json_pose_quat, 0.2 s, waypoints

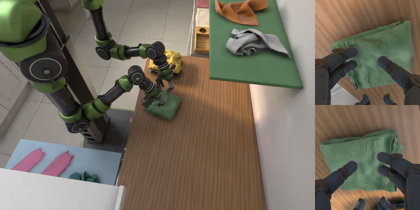R 389 -45 894, 8 10 -99, -94 35 -4, 31, tips 0 -25 146, 12 23 147, -12 24 147. L 429 63 894, 2 -10 -99, 80 -59 7, 31, tips 0 25 146, 12 -24 147, -12 -24 147. Base. Camera 478 -573 1766, -7 51 -86, 99 14 0
{"right": {"position": [0.389, -0.045, 0.894], "rotation": [0.062, -0.569, 0.820, 0.020], "gripper": 0.031, "thumb": [0.000, -0.025, 0.146], "index": [0.012, 0.023, 0.147], "middle": [-0.012, 0.024, 0.147]}, "left": {"position": [0.429, 0.063, 0.894], "rotation": [0.050, 0.891, 0.450, -0.016], "gripper": 0.031, "thumb": [0.000, 0.025, 0.146], "index": [0.012, -0.024, 0.147], "middle": [-0.012, -0.024, 0.147]}, "base": [0.000, 0.000, 0.000]}

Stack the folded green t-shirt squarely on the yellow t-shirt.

{"right": {"position": [0.415, -0.053, 0.893], "rotation": [0.030, -0.569, 0.819, 0.066]}, "left": {"position": [0.455, 0.054, 0.892], "rotation": [0.005, 0.892, 0.449, -0.052], "gripper": 0.032, "index": [0.012, -0.023, 0.147]}}
